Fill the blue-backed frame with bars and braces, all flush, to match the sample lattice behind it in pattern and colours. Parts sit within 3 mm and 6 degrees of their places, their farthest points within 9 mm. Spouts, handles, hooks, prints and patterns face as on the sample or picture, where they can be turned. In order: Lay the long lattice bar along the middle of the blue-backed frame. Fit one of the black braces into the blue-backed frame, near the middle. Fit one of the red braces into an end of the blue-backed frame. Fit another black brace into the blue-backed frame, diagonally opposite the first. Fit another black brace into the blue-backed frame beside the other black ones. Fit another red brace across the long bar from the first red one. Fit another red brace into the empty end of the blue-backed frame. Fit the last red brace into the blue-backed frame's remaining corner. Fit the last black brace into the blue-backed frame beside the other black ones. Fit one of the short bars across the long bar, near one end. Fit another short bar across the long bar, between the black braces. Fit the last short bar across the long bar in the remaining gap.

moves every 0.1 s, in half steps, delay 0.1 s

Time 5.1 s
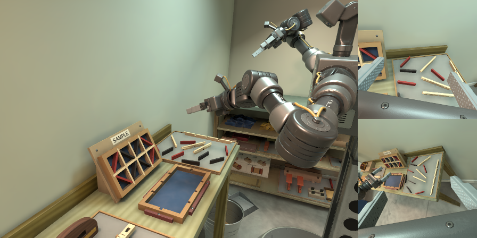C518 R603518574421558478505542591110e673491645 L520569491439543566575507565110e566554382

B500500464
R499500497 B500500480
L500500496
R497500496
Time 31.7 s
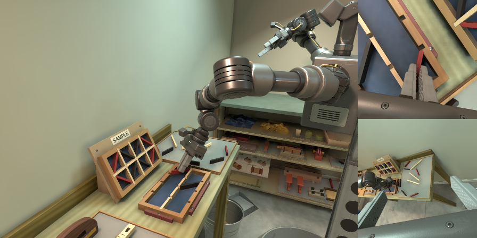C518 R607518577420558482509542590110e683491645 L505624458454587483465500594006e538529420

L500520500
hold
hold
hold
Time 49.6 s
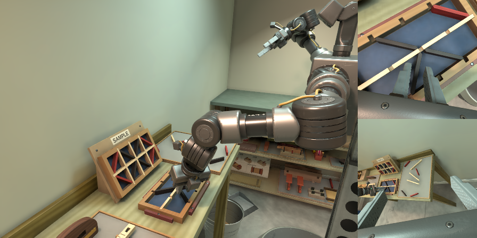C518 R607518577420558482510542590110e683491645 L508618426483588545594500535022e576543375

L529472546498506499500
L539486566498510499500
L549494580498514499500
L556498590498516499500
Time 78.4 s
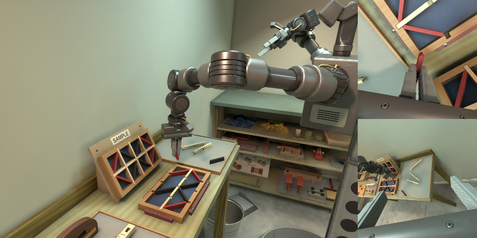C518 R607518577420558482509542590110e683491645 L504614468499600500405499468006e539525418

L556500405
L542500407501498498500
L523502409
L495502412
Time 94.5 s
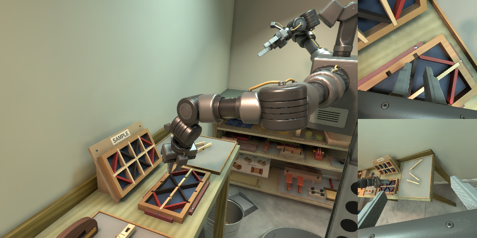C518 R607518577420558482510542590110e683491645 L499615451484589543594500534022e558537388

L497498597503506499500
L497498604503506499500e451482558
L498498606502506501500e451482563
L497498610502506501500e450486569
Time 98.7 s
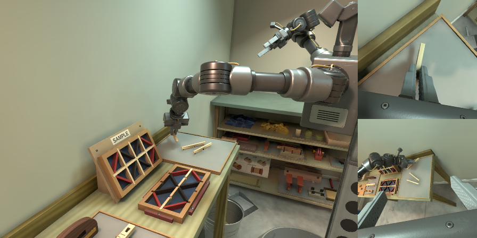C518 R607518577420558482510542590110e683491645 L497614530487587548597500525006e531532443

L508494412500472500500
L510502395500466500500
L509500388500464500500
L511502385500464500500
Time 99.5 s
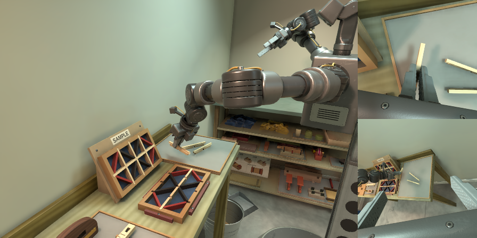C518 R607518577420558482510542590110e683490645 L501614486466586537573500568006e545534405

L511502385500464500500
L511504387498464499500
L510508391498464499500
L509516406500470500500
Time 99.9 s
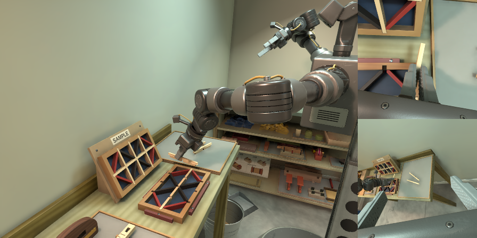C518 R607518577420558482509542590110e683491645 L503614463457586527554500584006e557537390

L507526423500476500500
L506526447500484500500
L503520468500490500500
L503510486498494499500
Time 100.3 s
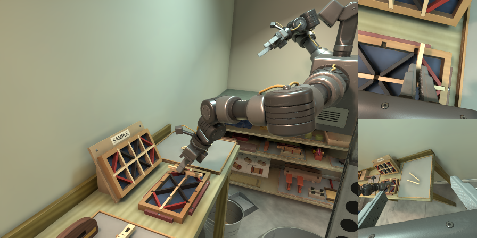C518 R607518577420558482510542590110e683491645 L504619450454586521542500591006e564540383

hold
hold
L500500500
hold
L500502500
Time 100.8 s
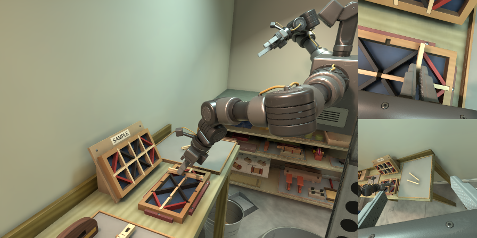C518 R607518577420558482510542590110e683491645 L504620450454587520541500591006e564540384

L499506502
L499510502
L500514500
L501518498
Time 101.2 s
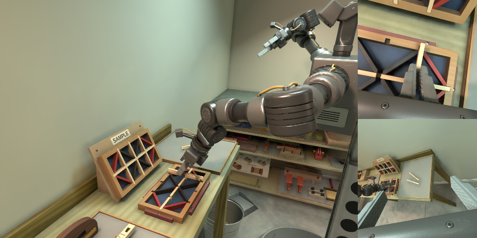C518 R607518577420558482510542590110e683491645 L504621450454587520541500591006e563540384

L501522498
L500524500
L500526500
L500524500
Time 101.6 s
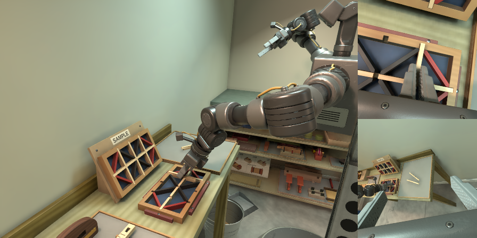C518 R607518577420558482509542590110e683491645 L505624450454586520541500591006e563541385

L500520500501500498500
L501518498
hold
hold
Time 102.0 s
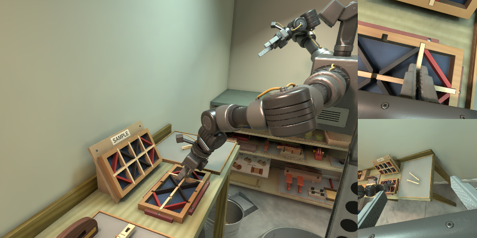C518 R608518577420557482509542590110e683491645 L505625450453586521541500591006e563541384

L501510498
L501504498499500497515
L500502500
hold
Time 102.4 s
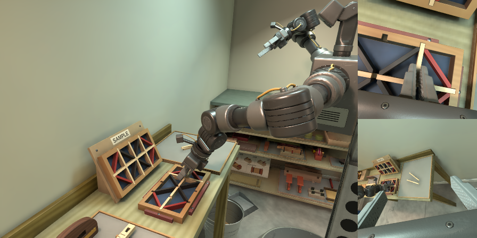C518 R607518577420558482510542590110e683491645 L505625450454586521541500591013e563541384

L500498500
hold
L502490501
L500482500
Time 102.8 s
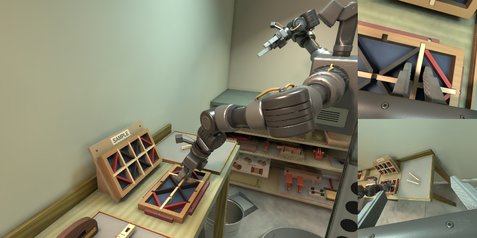C518 R607518577420558482510542590110e683491645 L504625450454586521541500591021e563541384

L501468503
L501458507500498500500
L503460521500492500500
L503468535500484500500
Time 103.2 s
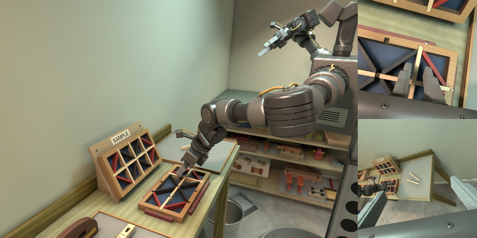C518 R607518577420558482510542590110e683491645 L505618451454586520540500592021e563540385

Re502500501 L504482551498476499500e443476556
L505494565498472499500e423468582
L506496577498466499500e415464607
L511498581500464500500
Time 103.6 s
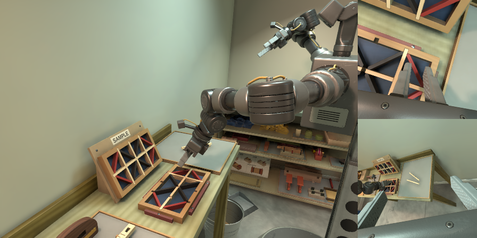C518 R607518577420558482510542590110e684491645 L506615462451587512523500597021e548534400

L512500584500462500500
L514500585501460498500e430462658
L513498587501460498500e446448672
L513498587498460499500e464440676
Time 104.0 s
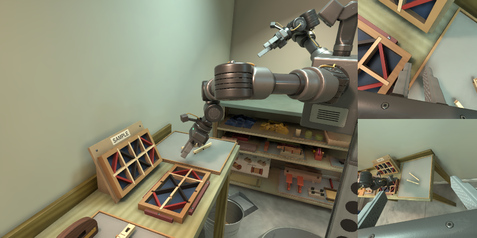C518 R607518577420558482510542590110e683491645 L508615480451587499497499600021e534526432

L512498584498462499500e483446673
L512498584500462500500e498458657
L513500582501462498500e510470646
L513504578501464498500e516486629
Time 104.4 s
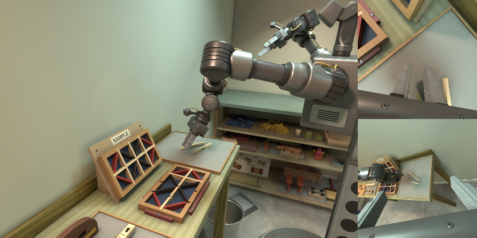C518 R607518577420558482510542590110e683491645 L511615499454587483467500594021e533517465

L510512565500470500500e515504604
L509522554500476500500
L506520537500484500500
L505514522500490500500
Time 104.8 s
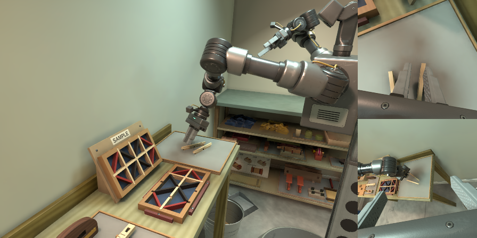C518 R607518577420558482510542590110e683490645 L513618510457587476451500587021e535520482

hold
hold
hold
L501504503503500499500
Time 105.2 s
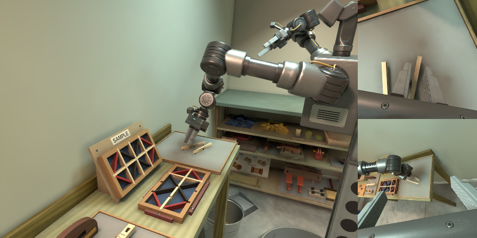C518 R607518577420558482510542590110e683490645 L513619512458587474449501586021e536521484

L501510503
L501516503
L500520500
L500520500
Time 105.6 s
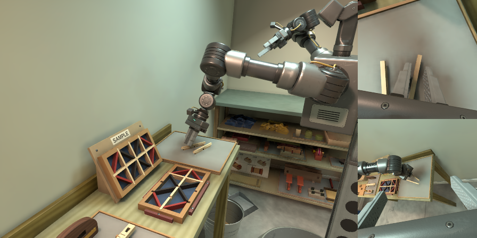C518 R607518577420558482510542590110e683491645 L513621512459588475449500586021e535523484

L501514498
L500506500
hold
hold
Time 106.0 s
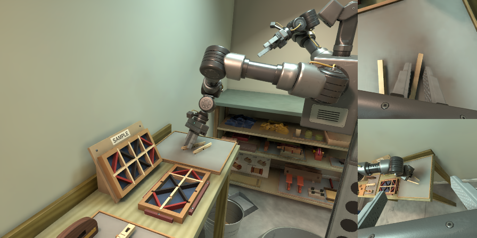C518 R607518577420558482510542590110e683491645 L513624512459588475448500586021e535524484

L500500500500500500478
hold
hold
hold
hold
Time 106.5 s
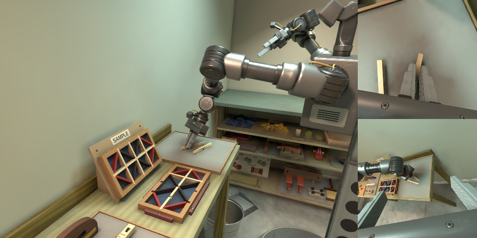C518 R607518577420558482510542590110e683491645 L513624512459588475448500586006e535524484

hold
L500498500
L500492500
L501482498
L500466496
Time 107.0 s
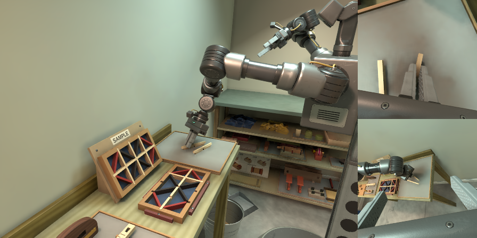C518 R607518577420558482510542590110e683491645 L513622512458588475449500586006e535523484

L499454493500502500500
L495456479500508500500
L490466462500514500500
L483482440498522499500
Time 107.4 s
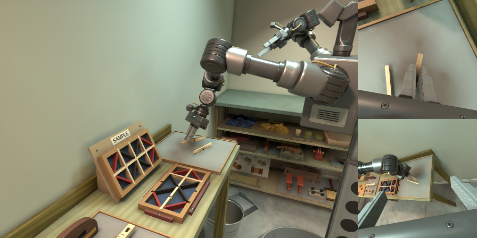C518 R607518577420558482509542590110e683491645 L512613507457587478455500589006e535517477

L478494422498528499500e489482401
L474500409500532500500e492490377
L474500400502536501500e499496354
L475502398500538500500e506520331
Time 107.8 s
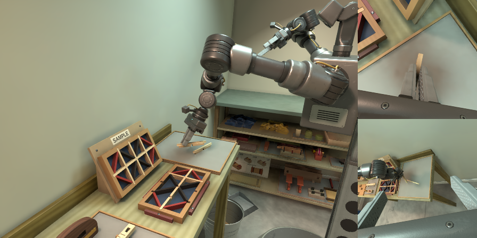C518 R607518577420558482509542590110e684491645 L507613490453587487474500597006e533515452

L475502398500538500500e520552311
L476504396500538500500e541568306
L474502395500538500500e565568311
L472500394499540502500
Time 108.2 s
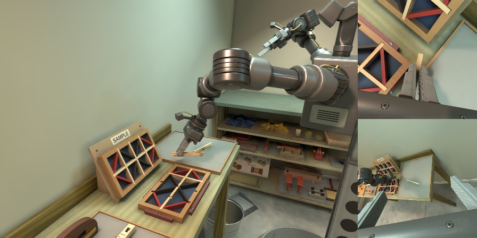C518 R607518577420558482510542590110e684491645 L502614469452588501501500600006e541526414

L474500395499540502500
L475502398499538502500
L478508404500536500500
L480518419500532500500
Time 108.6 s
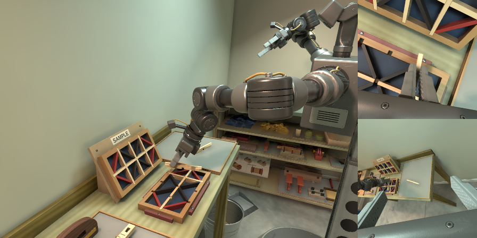C518 R607518577420558482509542590110e684491645 L496614448453588513528500596006e559537388

L483526436500526500500
L489526454500518500500
L495518473499510502500
L499510488
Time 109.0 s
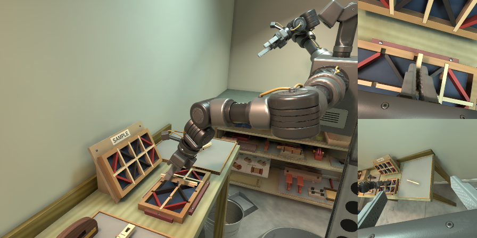C518 R607518577420558482510542590110e684491645 L494619438455587520540500591006e566541382

L500504496500502500500
hold
hold
hold
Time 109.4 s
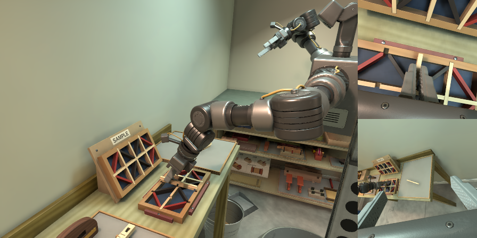C518 R607518577420558482510542590110e684491645 L494620437456587520541500591006e566541381

hold
L501498503
hold
L501500503
L501500503
hold
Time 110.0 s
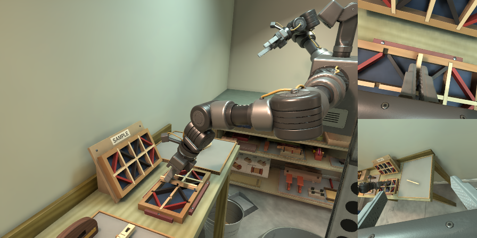C518 R607518577420558482510542590110e684491645 L494620438456587520541500591006e566541382

hold
hold
L500502500
L501506498
L501514498
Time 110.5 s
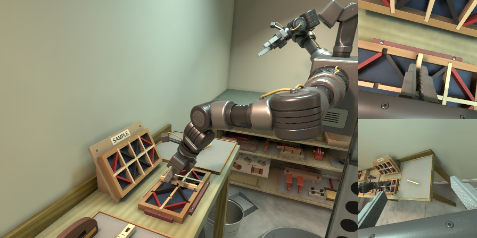C518 R607518577420558482510542590110e684491645 L494620438456587520541500591006e566541382

L500518500
L500520500
L500520500
L500524500
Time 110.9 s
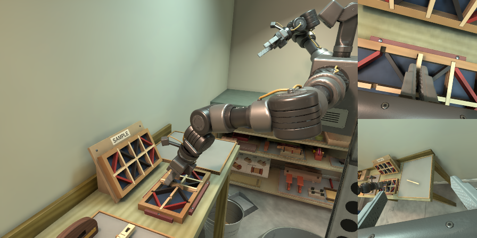C518 R607518577420558482509542590110e684491645 L494623438456587520541500591006e565541382

L500524500
L500522500
L500518500
hold
